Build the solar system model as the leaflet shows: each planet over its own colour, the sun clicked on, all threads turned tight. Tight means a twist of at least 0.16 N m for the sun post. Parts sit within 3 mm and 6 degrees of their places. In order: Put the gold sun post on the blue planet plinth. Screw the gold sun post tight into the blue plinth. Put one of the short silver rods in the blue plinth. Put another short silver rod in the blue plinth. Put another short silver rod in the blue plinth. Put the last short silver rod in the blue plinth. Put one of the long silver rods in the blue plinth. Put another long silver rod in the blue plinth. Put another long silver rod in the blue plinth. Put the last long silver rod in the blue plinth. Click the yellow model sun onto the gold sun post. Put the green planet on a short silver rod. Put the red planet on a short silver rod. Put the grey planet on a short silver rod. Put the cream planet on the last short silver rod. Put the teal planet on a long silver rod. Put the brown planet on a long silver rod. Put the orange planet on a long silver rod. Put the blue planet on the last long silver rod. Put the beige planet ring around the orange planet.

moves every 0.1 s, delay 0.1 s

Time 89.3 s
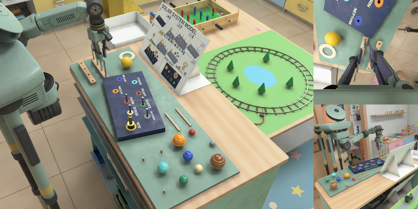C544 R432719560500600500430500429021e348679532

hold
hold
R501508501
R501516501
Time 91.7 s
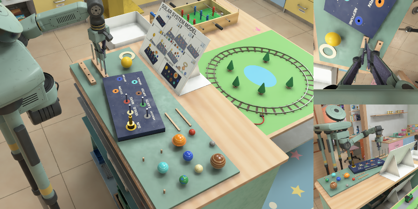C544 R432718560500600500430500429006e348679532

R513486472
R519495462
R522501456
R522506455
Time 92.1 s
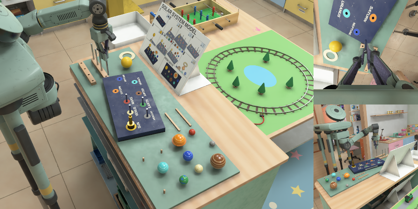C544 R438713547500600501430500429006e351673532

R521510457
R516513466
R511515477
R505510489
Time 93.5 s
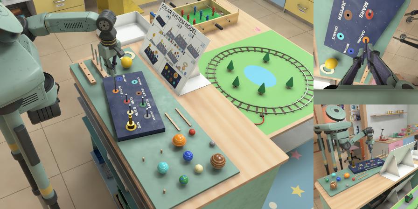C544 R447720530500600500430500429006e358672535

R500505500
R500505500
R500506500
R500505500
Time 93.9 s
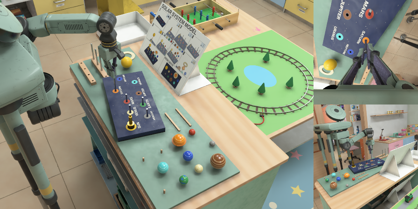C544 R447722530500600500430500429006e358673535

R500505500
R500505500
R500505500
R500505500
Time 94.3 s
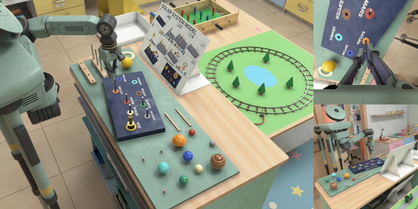C544 R447725530500600500430500429006e357674536

R500504500
hold
hold
R500500500500500500511
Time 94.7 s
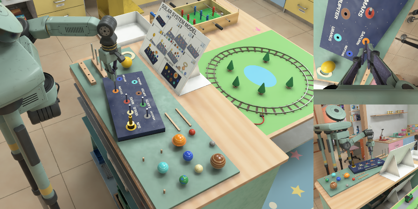C544 R447726530500600500430500429006e357675536

hold
hold
hold
hold
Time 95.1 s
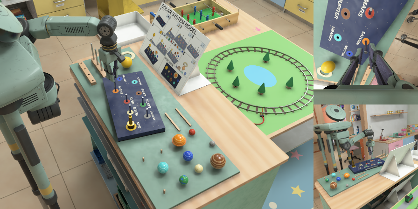C544 R447726530500600500430500429018e357675536

hold
R500489500
R500479501
R498472504500500500503e499486494
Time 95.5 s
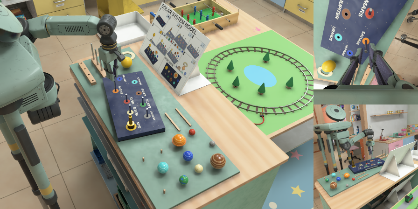C544 R447723530500600500430500429018e357674535

R495474509
R488481522
R482490534
R478497543
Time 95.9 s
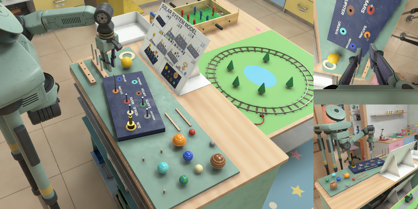C544 R443714538500600500430500429021e354671533

R477501545
R476503546
R476504546
R476505544
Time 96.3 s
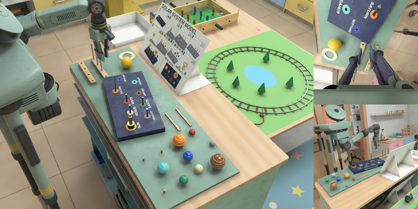C544 R434714555500600499430500429021e350675532

R478507542e493500496
R483511533e494491493
R488513523e496493495
R495509511
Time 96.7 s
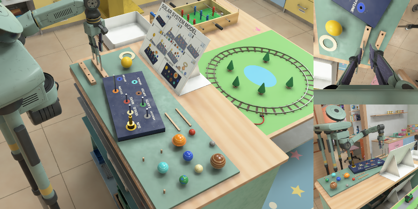C544 R426718570500600499430499429021e347676531

hold
R500500500
hold
hold
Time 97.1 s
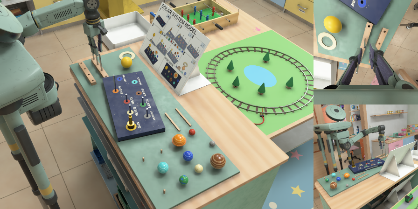C544 R425719572500600500430500429021e347676530

hold
R501508500
R502516501
R502520501
R501518500
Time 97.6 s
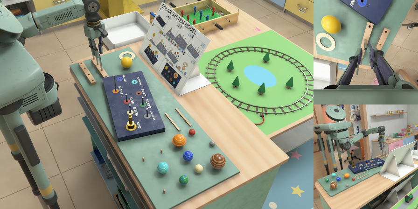C544 R426724572500600500430500429021e347678531

R500511500
R500504500
hold
R500500500500500500479
hold
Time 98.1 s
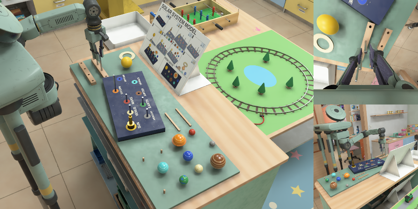C544 R426727572500600500430500429021e346679531

hold
hold
hold
hold
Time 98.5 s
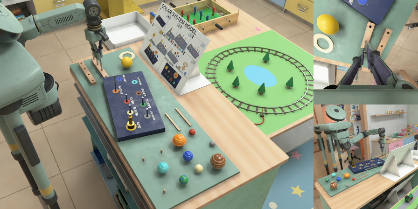C544 R426727572500600500430500429007e346679531

hold
hold
hold
hold
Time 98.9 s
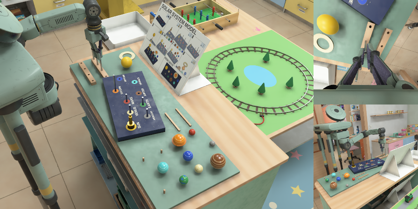C544 R426727572500600500430500429006e346679531

R500486500
R500473499
R503466496
R508468492
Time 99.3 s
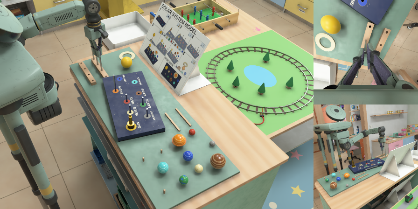C544 R426722572500600500430500429006e347677531

R521477481
R532488470
R540497462
R542501460
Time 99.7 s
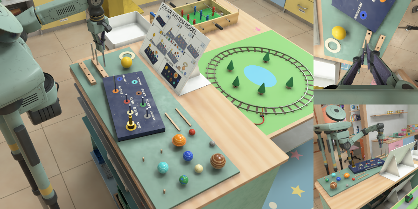C544 R435712563500600500430500429006e354670532

R542503460
R543503460500500499500
R543504459
R543504459e536498510
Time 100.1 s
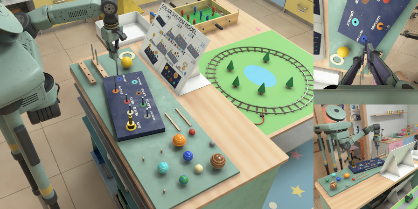C544 R451713548500600500430500429006e363667535

R542505460e540506513
R542506461e542505511
R532511470
R522514479
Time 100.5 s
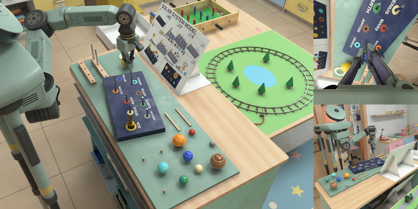C544 R468715531500600501430500428006e379667539

R511510490
R504504497
R500500500
hold
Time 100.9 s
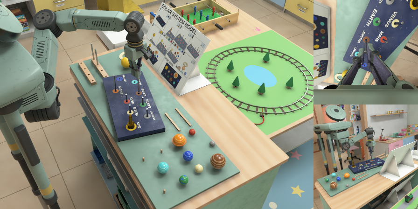C544 R474719526500600500430500428006e386668540

hold
hold
R499501500
R499503500
R500504500
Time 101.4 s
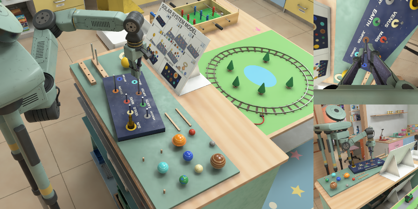C544 R474719526500600500430500429006e385668540

R500505500
R500505499
R500505500
R500505500
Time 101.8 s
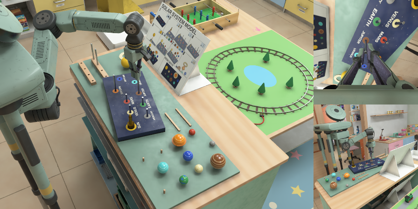C544 R474721525500600500430500428006e385669540

R500505500
R500505500
R500505500
R500505500
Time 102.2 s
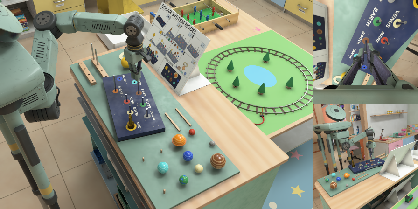C544 R474723525500600500430500429006e385670541

R500505500
R500505500
R500505500
hold
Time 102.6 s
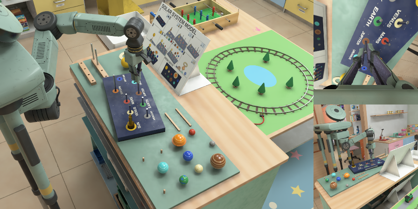C544 R474726525500600500430500429006e385671541

hold
R500501500500500500511
hold
hold
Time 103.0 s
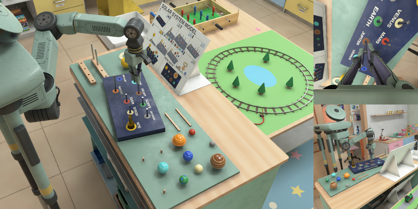C544 R474726525500600500430500429008e385671541

hold
hold
hold
hold
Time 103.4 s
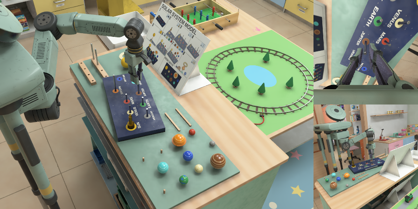C544 R474726525500600500430500429018e385671541

hold
hold
hold
R500486500
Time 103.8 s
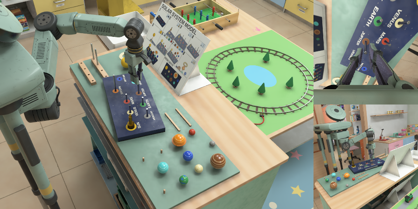C544 R474726525500600500430500429018e385671541

R499473501500500500503
R494466506
R488469513
R477479525
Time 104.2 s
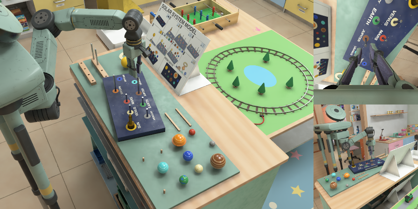C544 R472716527501600500430501429021e384667540

R467490534
R462498540
R460502542
R461504541
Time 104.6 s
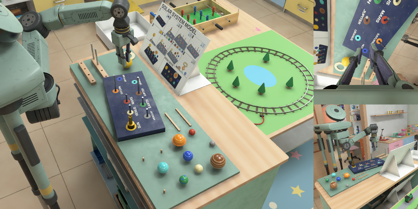C544 R459711541501600500430501428021e372669538

R460504542
R460504542
R461504541
R461503541
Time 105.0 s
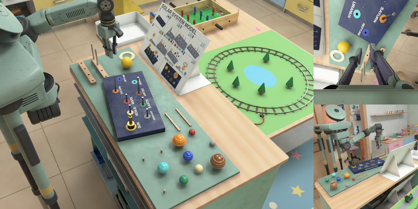C544 R440713561501600500430501429021e356675535

R461503541
R460505542e484498491
R462507539e486491489
R469510532e490495493
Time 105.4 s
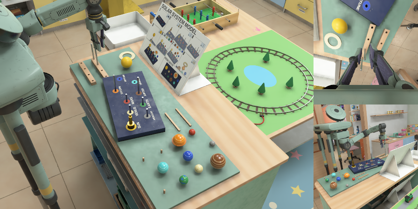C544 R424715578501600500430500428021e349675532

R479514522
R490511511
hold
hold
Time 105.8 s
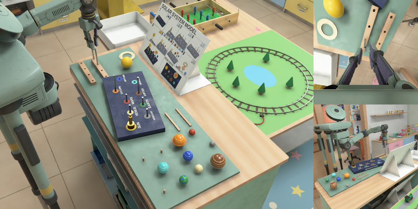C544 R418719584501600500430500429021e347677531

R501500500
hold
hold
hold
R501508500
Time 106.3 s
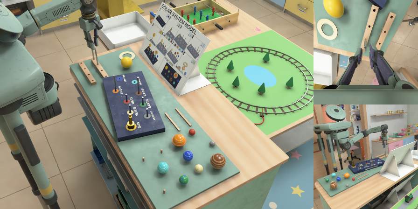C544 R419719584500600500430500429021e347677531

R501515501
R501520501
R500518501
R500512500
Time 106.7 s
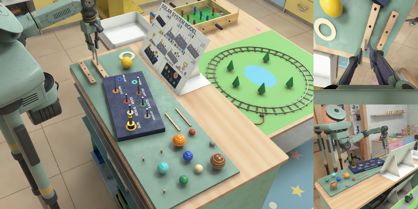C544 R419724584500600500430500429021e347679532

hold
hold
R500499500500500500479
hold
